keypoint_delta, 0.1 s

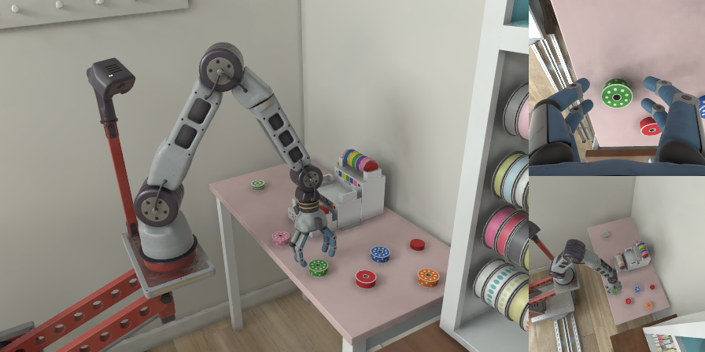R 100 811 1112, 7 99 -13, 90 0 44, 76, tips 18 -46 147, 18 46 146, -18 46 147, -18 -46 147. Base. Camera 856, -3 44 90, 100 6 0

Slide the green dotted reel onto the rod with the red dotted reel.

R500508500504500502496500498t500502500i500498500m500498500r500501500
